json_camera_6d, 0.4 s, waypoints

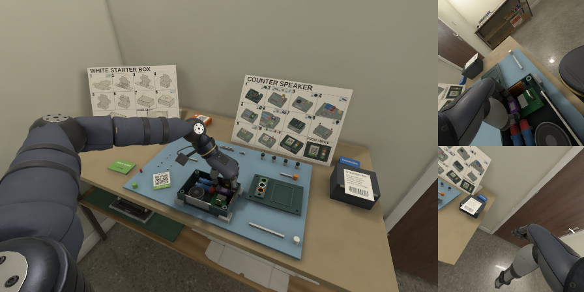R 500 122 248, 0 80 60, 54 -50 67, 96, tips 15 -12 123, 21 106 124, 4 106 125, -13 107 122, -28 104 102. L 18 143 668, 1 80 60, -92 -23 33, 16, tips 15 -25 124, 15 -67 126, 6 -45 63, -10 -43 56, -22 -42 51. Base. Head 33 37. Camera 558, 0 -80 -60
{"right": {"position": [0.500, 0.122, 0.248], "rotation": [-0.839, -0.327, 0.435, 0.544, -0.505, 0.670], "gripper": 0.096, "thumb": [0.015, -0.012, 0.123], "index": [0.021, 0.106, 0.124], "middle": [0.004, 0.106, 0.125], "ring": [-0.013, 0.107, 0.122], "little": [-0.028, 0.104, 0.102]}, "left": {"position": [0.018, 0.143, 0.668], "rotation": [-0.400, 0.550, -0.733, -0.917, -0.232, 0.326], "gripper": 0.016, "thumb": [0.015, -0.025, 0.124], "index": [0.015, -0.067, 0.126], "middle": [0.006, -0.045, 0.063], "ring": [-0.010, -0.043, 0.056], "little": [-0.022, -0.042, 0.051]}, "base": [0.000, 0.000, 0.000], "head": [0.575, 0.645]}

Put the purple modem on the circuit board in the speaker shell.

{"right": {"position": [0.500, 0.122, 0.248], "rotation": [-0.839, -0.328, 0.434, 0.544, -0.505, 0.670], "gripper": 0.096, "thumb": [0.015, -0.012, 0.123], "index": [0.021, 0.106, 0.124], "middle": [0.004, 0.106, 0.125], "ring": [-0.013, 0.107, 0.122], "little": [-0.028, 0.104, 0.102]}, "left": {"position": [0.019, 0.143, 0.668], "rotation": [-0.400, 0.550, -0.733, -0.917, -0.233, 0.325], "gripper": 0.025, "thumb": [0.015, -0.020, 0.124], "index": [0.015, -0.076, 0.125], "middle": [0.006, -0.044, 0.070], "ring": [-0.010, -0.042, 0.061], "little": [-0.022, -0.040, 0.055]}, "base": [0.000, 0.000, -0.001], "head": [0.573, 0.645]}
